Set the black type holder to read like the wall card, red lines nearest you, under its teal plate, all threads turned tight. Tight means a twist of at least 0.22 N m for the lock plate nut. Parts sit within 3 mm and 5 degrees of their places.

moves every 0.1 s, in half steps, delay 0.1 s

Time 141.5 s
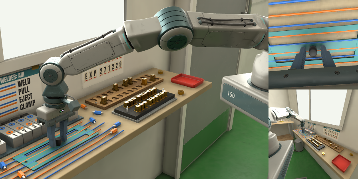C521 R445638485500600500442500419034e528546486

R500502500
R500500500500500498466
hold
hold
hold
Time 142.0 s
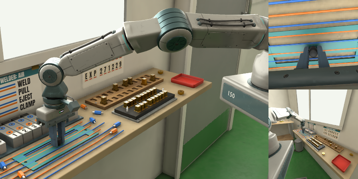C521 R445638485500600500442500419018e527547487

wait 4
R500500502
hold
hold
R502466502
R505432505
R521416522
R542432546e529404484
R564458571
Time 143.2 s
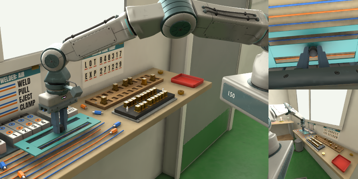C521 R448626489500600500442500419017e529537486

R577482586500500500500
R585498595
R586500599
R586498599
R585500597
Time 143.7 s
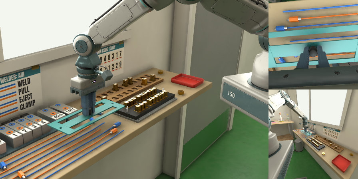C521 R468623511499600500442499419017e536514488

R583500595
R583498597e514456546
R583498597e514460550
R585498597e514464556
R585500597
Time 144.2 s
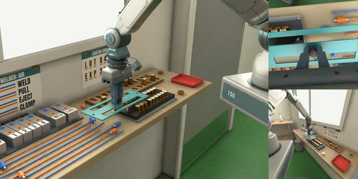C521 R490623536500600500442500419017e541501500

R583500597
R583502595
R580504592500500500500
R564508573
R543510550
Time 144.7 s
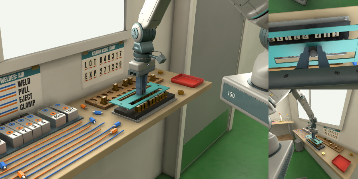C521 R511623560500600500442499419017e544493518

R521506524
R508502509
hold
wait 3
R498500498
R498504498500502498500
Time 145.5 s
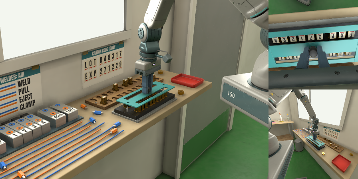C521 R515625565500600500442500419017e545493525

R498508498
R498512500
R500518500
R500524500
R500526500
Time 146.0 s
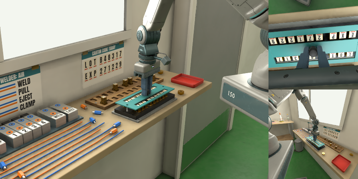C521 R515627564501600500441500419017e543495525

R500522500
R500514500
hold
hold
hold
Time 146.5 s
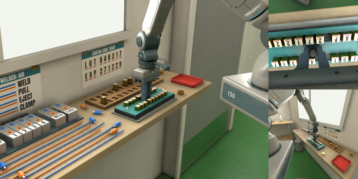C521 R515632564501600500441500419018e541498527

R502500500500500500511
hold
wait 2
R500484500
R500454500
R510444508500476500509e528464486
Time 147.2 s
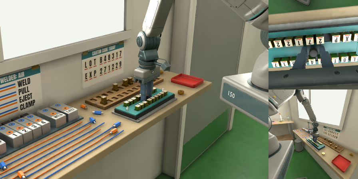C521 R515631564501600500441500419029e542497527

R525462521500436500500e531466522
R543486540500402500500
R559496557500386500500
R568498564500380500500
R570498563500378500500
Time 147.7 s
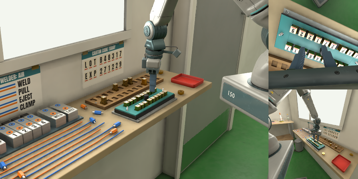C521 R523623572501600500497500400038e551489535

R570500563500378500500
R571500565498380500500
R573504565498380500500
R571510565500380500500
R563518557500390500500
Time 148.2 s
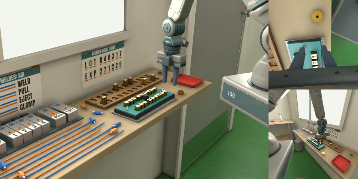C521 R541624588500600500586500449038e567485559

R545524542500408500500e539516559
R528522525500436500500e522516538
R510512510500470500500e508508517
R502502502500492500500e501502504
Re500498498
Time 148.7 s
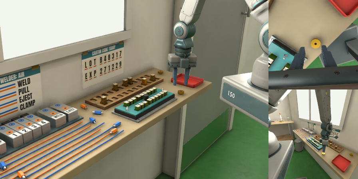C521 R552628597500600500599500516038e576488573

hold
R502508502500514500500
R509526502500534500500
R511540502500540500500
R506546501500528500500
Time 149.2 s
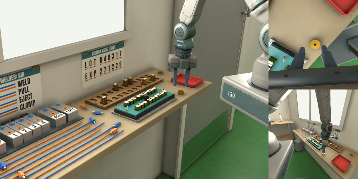C521 R552630598500600500600500506038e575489573

R502538500502514500500
R500528500
R500514498500502500462
hold
hold
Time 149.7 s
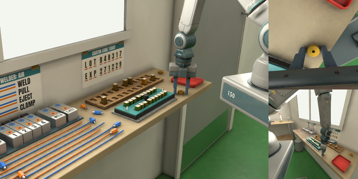C521 R553639597500600500600500492033e570496577

R500500500
hold
hold
R500464500
R496430499500494500500
R478420490500470500500
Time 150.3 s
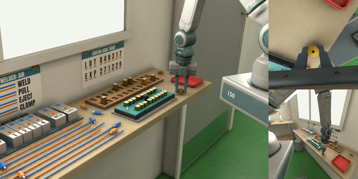C521 R553634598500600500600500492025e571494576

R455440479500442500500
R426470468500424500500e487490474
R413494465500418500500e469510486
R424510469500428500500e467520497
R447512480500444500500e476518505
